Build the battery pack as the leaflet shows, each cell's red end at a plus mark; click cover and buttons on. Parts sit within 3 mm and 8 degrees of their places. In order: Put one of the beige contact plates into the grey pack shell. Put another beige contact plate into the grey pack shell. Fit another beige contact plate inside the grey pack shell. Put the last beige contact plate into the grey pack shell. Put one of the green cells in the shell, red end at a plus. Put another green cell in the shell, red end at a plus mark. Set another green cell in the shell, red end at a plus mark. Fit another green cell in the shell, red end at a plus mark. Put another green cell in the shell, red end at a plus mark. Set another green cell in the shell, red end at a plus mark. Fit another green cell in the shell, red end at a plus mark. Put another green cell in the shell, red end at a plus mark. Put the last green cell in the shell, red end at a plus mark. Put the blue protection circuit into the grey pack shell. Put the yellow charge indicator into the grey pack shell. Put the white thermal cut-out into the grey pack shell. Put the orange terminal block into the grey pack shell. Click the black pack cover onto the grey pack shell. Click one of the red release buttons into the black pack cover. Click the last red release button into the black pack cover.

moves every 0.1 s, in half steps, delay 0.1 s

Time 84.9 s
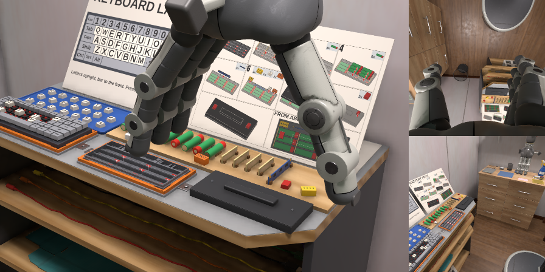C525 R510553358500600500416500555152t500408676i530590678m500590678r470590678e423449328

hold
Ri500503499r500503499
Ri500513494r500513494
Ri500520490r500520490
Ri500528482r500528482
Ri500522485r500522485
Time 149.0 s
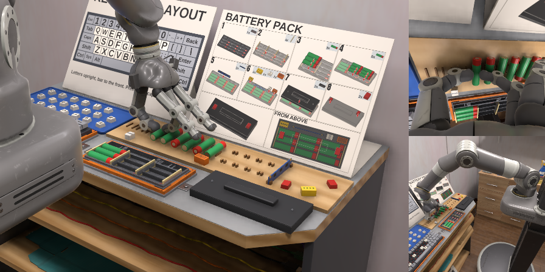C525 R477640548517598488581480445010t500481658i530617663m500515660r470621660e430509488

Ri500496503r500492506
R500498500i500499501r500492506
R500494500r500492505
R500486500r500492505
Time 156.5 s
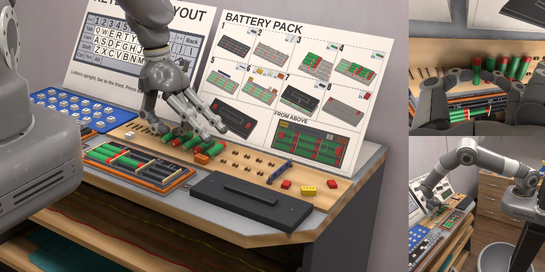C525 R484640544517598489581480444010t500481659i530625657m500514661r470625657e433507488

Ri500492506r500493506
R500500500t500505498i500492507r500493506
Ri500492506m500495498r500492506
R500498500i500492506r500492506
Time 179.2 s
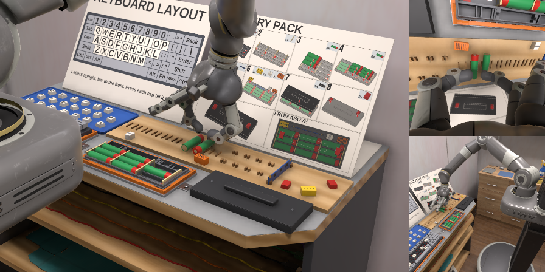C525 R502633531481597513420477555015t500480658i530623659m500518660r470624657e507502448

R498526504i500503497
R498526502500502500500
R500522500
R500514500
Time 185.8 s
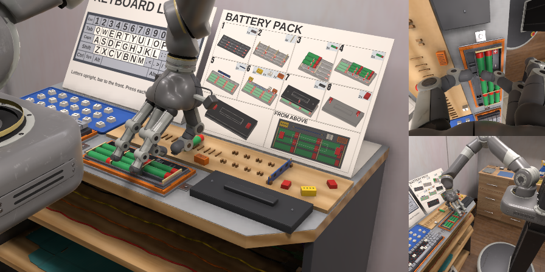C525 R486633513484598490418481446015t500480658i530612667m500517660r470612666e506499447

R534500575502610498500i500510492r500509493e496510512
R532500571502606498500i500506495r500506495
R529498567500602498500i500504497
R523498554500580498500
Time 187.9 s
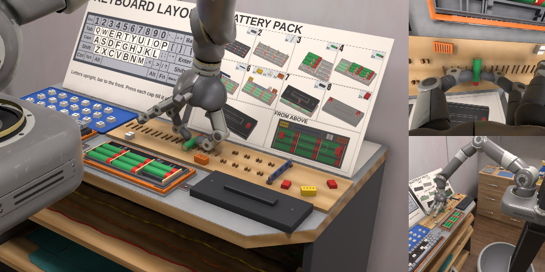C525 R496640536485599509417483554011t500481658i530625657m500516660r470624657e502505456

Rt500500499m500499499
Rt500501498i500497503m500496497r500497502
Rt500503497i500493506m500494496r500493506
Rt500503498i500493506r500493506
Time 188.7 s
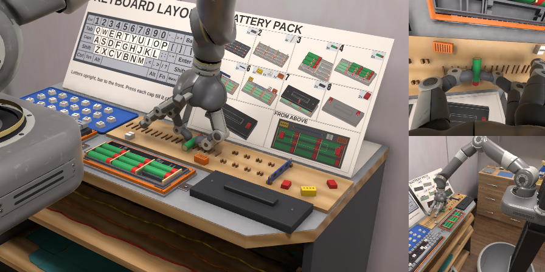C525 R496639536486599509417483554010t500481658i530614666m500515660r470614666e502505456

R500484500i500492505r500492505
R498480494500508500500i500493504r500492505
R492474482500520500500i500493504r500492505
R483476464498540502500t500504498i500494503r500493504e480446484
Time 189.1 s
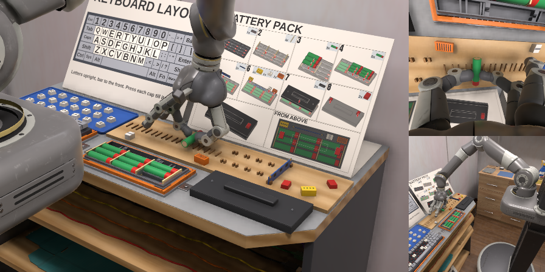C525 R495636535486599510420483557010t500481658i530605671m500515660r470604672e501500454

R473488443498564504500e462430489
R466498429498580504500i500496502
R464498423498584504500
R462498421498586506500i500497501r500498501
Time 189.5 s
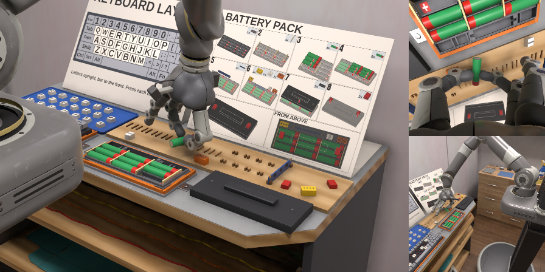C525 R489634522490598515458482589010t500481658i530600674m500515660r470599675e491485452

R462498421500588506500
R462498421500588504500
R460498421500588504500
R467500433500576504500
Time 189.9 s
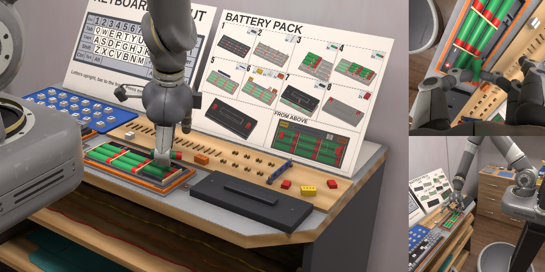C525 R481633505498598520524481595010t500481658i530597675m500515660r470598675e474473454

R479500452500552502500
R489500474500530502500
R496500490
R498500498498502500500
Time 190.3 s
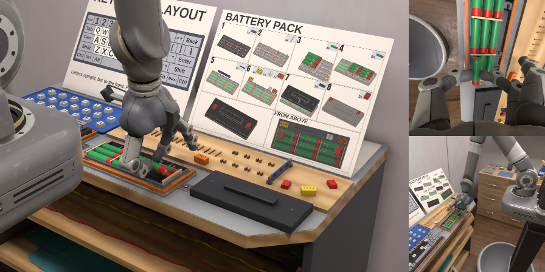C525 R477633496504598521556481580010t500481658i530597675m500515660r470597675e468471455

hold
hold
R498504502500500498500
R498510502
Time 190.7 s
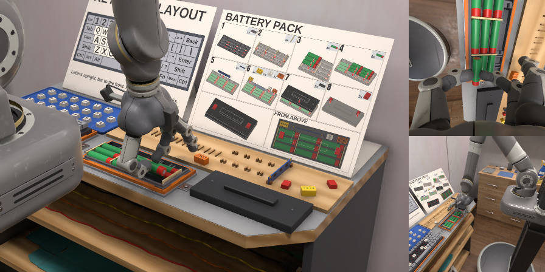C525 R476633496504598520556481580010t500481658i530597675m500515660r470597675e466471456

R496512502
R498508500
R502504498
R504502498
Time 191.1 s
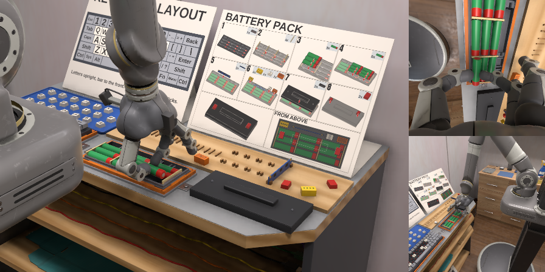C525 R476635496505598520556481580010t500481658i530597675m500515660r470597675e466472458

R502506498498500498500
R500510500498500496500
R498512502496500494500
R498512500494500492500
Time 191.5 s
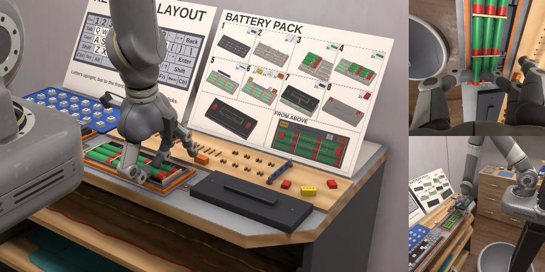C525 R476637496506598519556481581010t500481658i530597675m500515660r470597675e463474461

R498510500494500490500
R498506502496500492500
hold
hold
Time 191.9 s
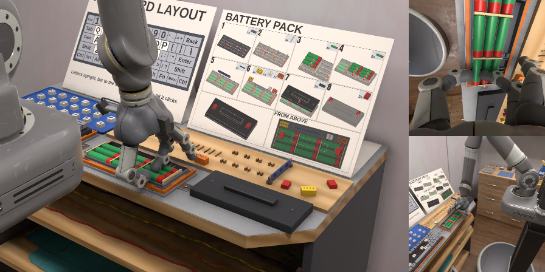C525 R476639496511598515555481581010t500481658i530597675m500515660r470597675e455475465

hold
Rt500503498m500495498
Rt500501499m500498499
Rt500499500m500501500
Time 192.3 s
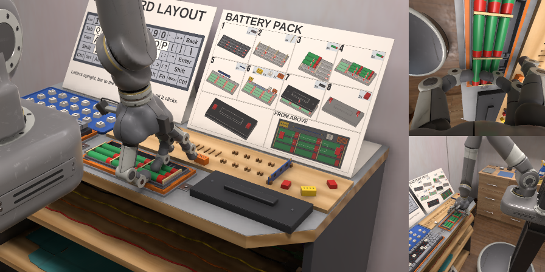C525 R476639496512598515555481581010t500481658i530597675m500515660r470597675e455475465

Rt500498500m500502500
Rt500498500
Ri500503498m500503500r500503498
Rm500502500
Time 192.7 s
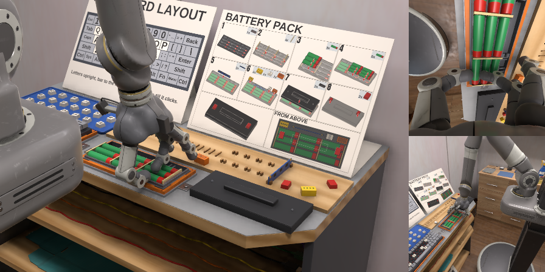C525 R476639496512598515555481581013t500480658i530597675m500516660r470597675e455475465

R500494500
R500486500
R500476498i500509496r500510495
R500472498i500516491r500514491
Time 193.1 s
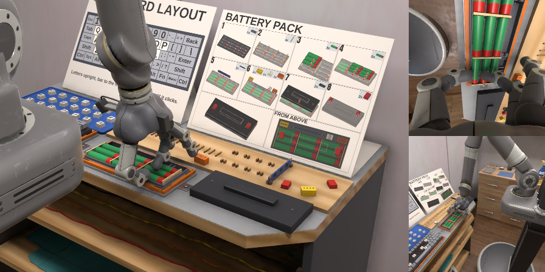C525 R476637496512598515555481581015t500480658i530600673m500518660r470600673e454473463

R500480500i500515491r500516490
Ri500514490r500515489
Rt500501500i500511492r500511491
Ri500508493r500507494
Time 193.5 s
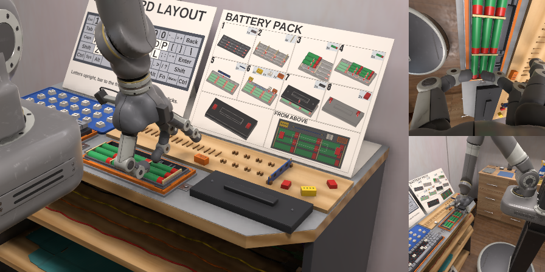C525 R476633496512598515555481581015t500479658i530618663m500518660r470619662e453471461

R502500500t500503500i500505496m500498500r500504496
R514500502500510500500t500502499m500498499r500502498
R534498505500524500500t500507496i500497503m500488494r500497503
R570498510498548502500t500504500i500499500m500496500r500501499
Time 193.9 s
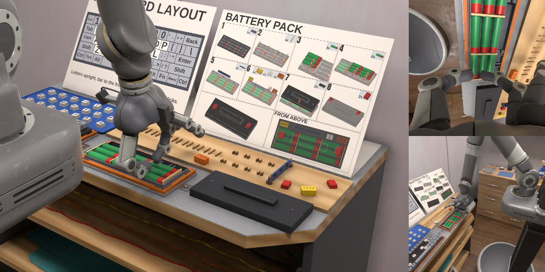C525 R478633496512598514559481578011t500481658i530625657m500516659r470624657e454471462

R604498516498574504500t500506497i500498501m500490495r500498502
R624500519498586504500t500498502i500503497m500503503r500502498
R628498521498588502500t500502499i500501499m500496499r500500501
R626498521500586502500t500499502i500502498m500505504r500502498
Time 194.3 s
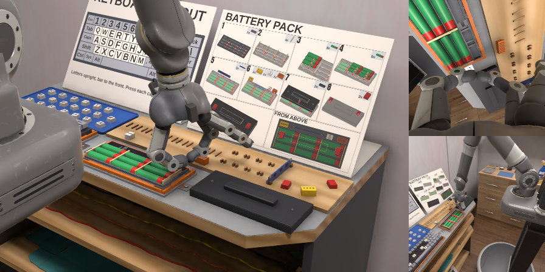C525 R502633499515599505593484535001t500485656i530623658m500509657r470623658e458478467

R626498519500586502500r500501499
R628498517502586502500i500501499
R624498519502584502500
R598498514502566502500
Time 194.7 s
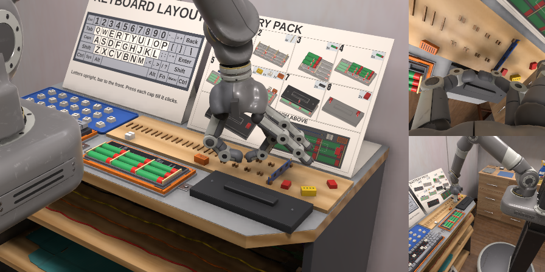C525 R530633503512599496594487469005t500485658i530624657m500513660r470624657e465492475

R562498509502542500500
R530498503502520498500
hold
hold
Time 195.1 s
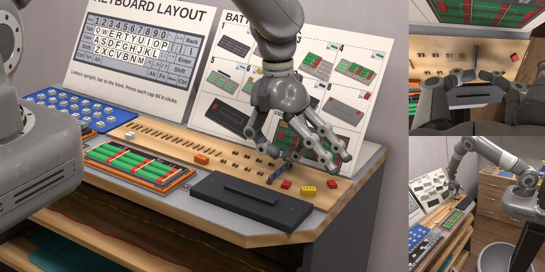C525 R542632504510599493582488444005t500485658i530625656m500513660r470624657e469498477

R500500500
hold
R500508500
R500520500
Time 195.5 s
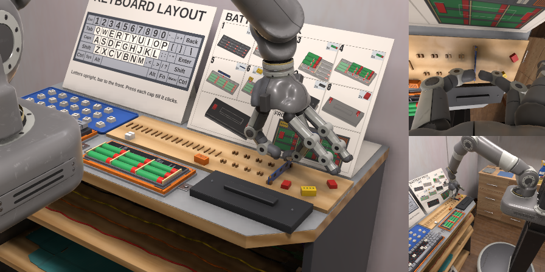C525 R542633504510599493582488444005t500485658i530625656m500513660r470624657e469498477

R502526500
R502524502
R500518500
R498512500
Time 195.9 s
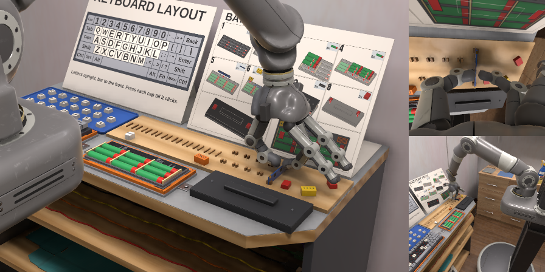C525 R542638505510599493582488444005t500485658i530625656m500513660r470624657e470502478

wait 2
R500500500
hold
Rt500503500m500497500
Rt500505500m500495500
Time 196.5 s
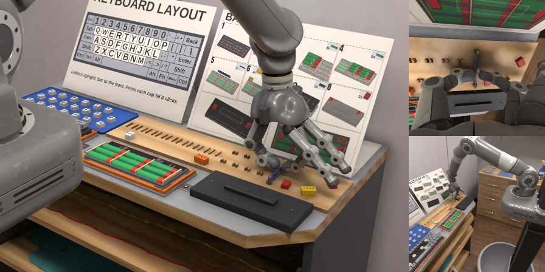C525 R542639505510599493582488444004t500485658i530625656m500513660r470624657e470502478

Rm500495500
Rt500504500m500495500
Rt500500499i500499501m500498498r500499501
Rt500502498i500496504m500495496r500495505
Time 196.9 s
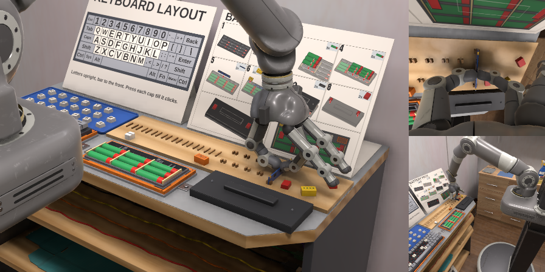C525 R542639505510599494582488444000t500488658i530624657m500509661r470624657e470502478

Ri500493506r500493506
Rt500504498i500492506m500495498r500493506
Ri500492506m500496499r500492506
R500498500i500492506r500492506
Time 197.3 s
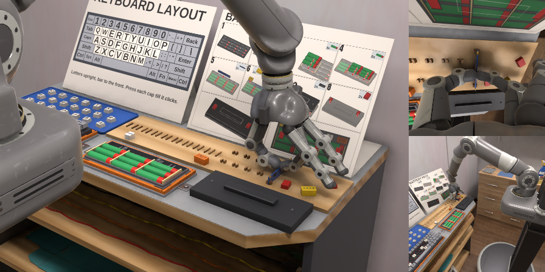C525 R542639505510599494582488444000t500488658i530616663m500508659r470617664e470502478

R500494500i500492505r500492506
R500490498i500492505r500492505
R500484498i500492505r500493505
R488478502500508500500i500493504r500494503
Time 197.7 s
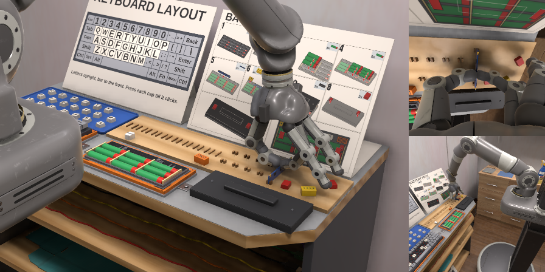C525 R542637504510599494582488444000t500488658i530607669m500508660r470607670e470500478

R468474507500520500500i500493504r500495503
R432480515498540500500i500493504r500498501
R400492522498560500500r500497502
R383500527498570500500
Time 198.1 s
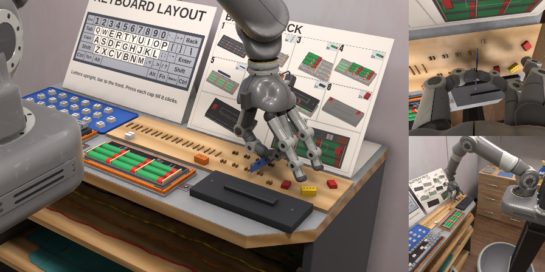C525 R528633508508599491562488423000t500489658i530599674m500508660r470603673e457498481

R381502525498572500500
R383500525498572500500i500499501r500499500
R383500525498572500500
R383502525498572500500
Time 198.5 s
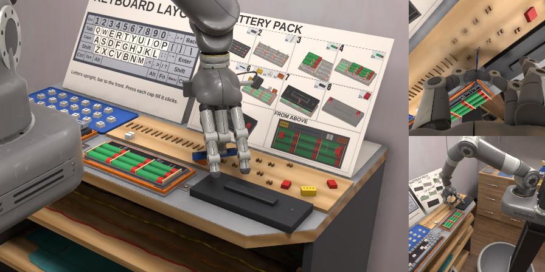C525 R502633513502599487512487402000t500489658i530598675m500508660r470600674e436500485

R383502525498572502500r500498501
R383500525498572502500
R387500524498570502500
R410502518498556502500
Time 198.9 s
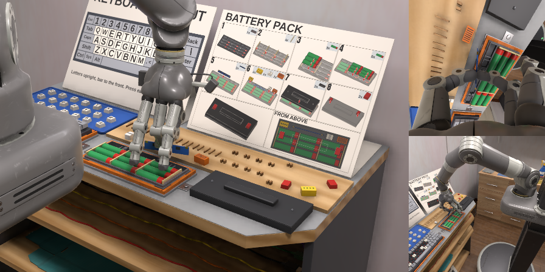C525 R476633519494599487459486410000t500489658i530598675m500508660r470599675e417503484

R444500511500534500500
R474500507500516500500
R492500502
R500500500500500502500
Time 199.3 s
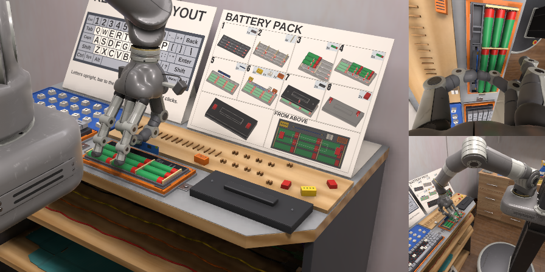C525 R468633521493599488444486418000t500489658i530598675m500508660r470599675e411504483

hold
hold
hold
R500510500498500498500
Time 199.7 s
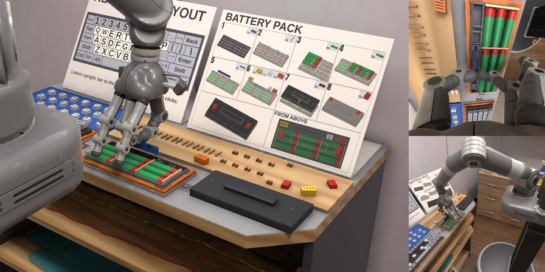C525 R468633521492599488444486418000t500489658i530598675m500508660r470599675e411503483

R498518500496500496500
R498518500496500496500
R500512500
R502506500
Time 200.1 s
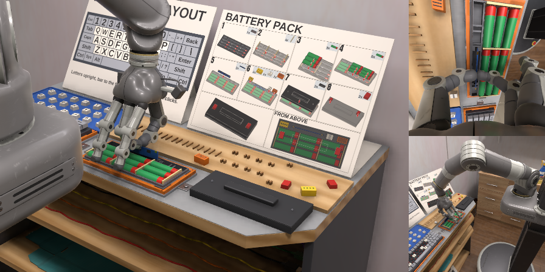C525 R468637521494599486444485419000t500489658i530598675m500508660r470599675e410507484

R500506500
hold
R496502502
R498504502502500502500
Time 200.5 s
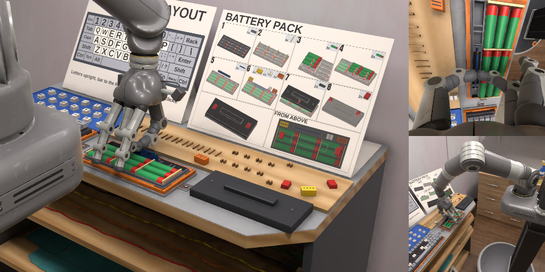C525 R468637521494599486444485419000t500489658i530598675m500508660r470599675e410508485

R498506500502500504500m500494497r500499500
R502506498502500504500
R502504498502500504500
hold
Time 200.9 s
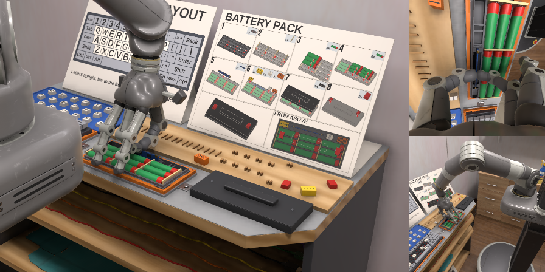C525 R468639521491599487444485418000t500489658i530598675m500508660r470597675e412507485

R500502500
hold
hold
R500500500t500502499i500507496m500497498r500508496
R500498500t500501499i500516491m500499499r500516491
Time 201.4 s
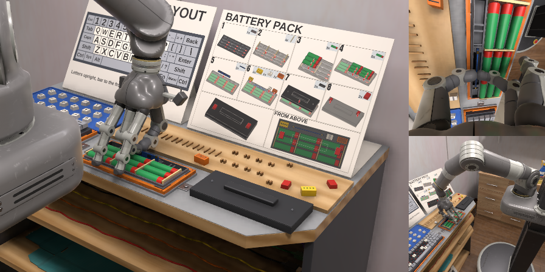C525 R468639521491599487444485418000t500489658i530598675m500508660r470597675e412507485

R500492500t500496500i500520487m500505500r500516490
R504484498t500490500i500516489m500511500r500516489
R518476492500496500500t500490501i500511491m500510500r500513490
R536472485502492500500t500493500i500508493r500510492
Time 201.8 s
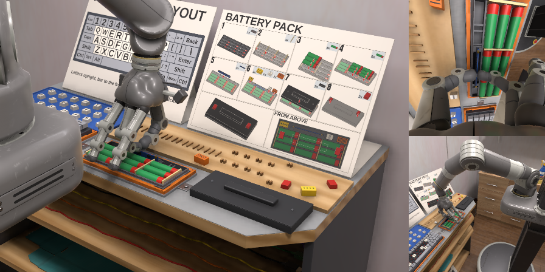C525 R468636521491599487445485418008t500484658i530617663m500515660r470616664e413505484

R571482472502486500500i500506495r500506495
R605494458502480498500
R619500453502478498500
R617500453502476498500
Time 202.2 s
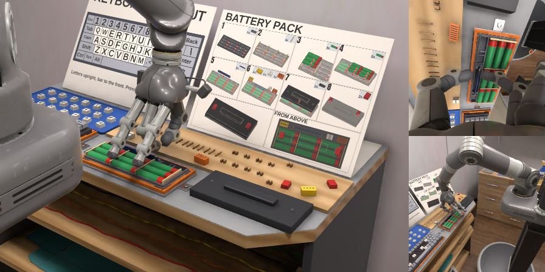C525 R486633514494599488455486412017t500479658i530625657m500519660r470624657e426502485

R615500454504476498500
R617498451504478498500
R619498451504478498500
R619498453504476498500
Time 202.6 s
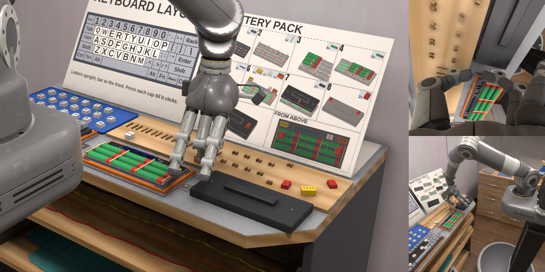C525 R512633503497599489472489405017t500479658i530625657m500519660r470624657e445501485

R617500453502476498500
R617500453504478498500
R617500453504478500500
R611498456504478500500
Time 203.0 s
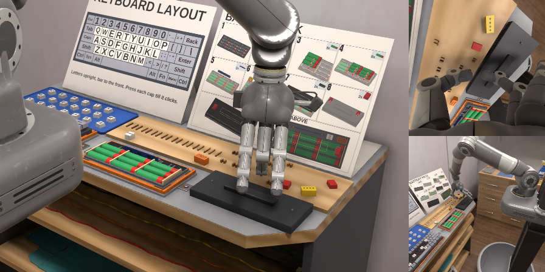C525 R538633492499600491490491401017t500479658i530625657m500519660r470624657e466503480

R583498466502484498500
R550498479502490498500
R520500492
R506500498
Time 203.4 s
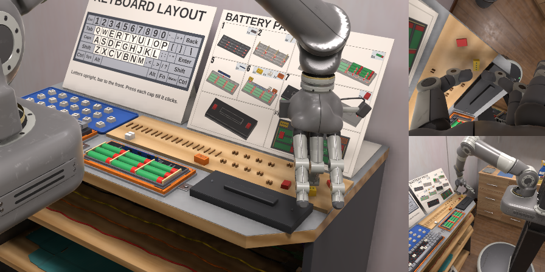C525 R554633486500600493501493400017t500479658i530625657m500519660r470624657e476505476

hold
hold
R496510502
R494522502500498500500
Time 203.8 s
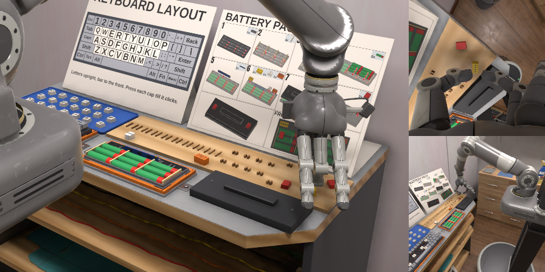C525 R554633486500600493501493400017t500479658i530625657m500519660r470624657e476505477

R496526502
R498524500
R498516500
R500510500
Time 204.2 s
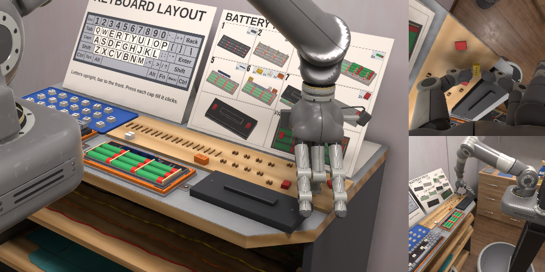C525 R553639486500600493502493400017t500479658i530625657m500519660r470624657e477508478

hold
R500502500
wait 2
Rt500506500m500495500
hold
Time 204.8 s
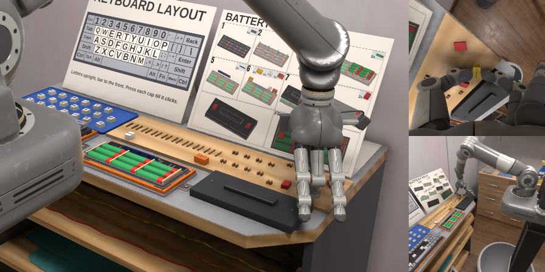C525 R553640486500600493502493400017t500479658i530625657m500519660r470624657e477508478

Rm500495500
Rt500504500m500495500
Rt500500499i500499501m500497498
Rt500501498i500495504m500495497r500494505
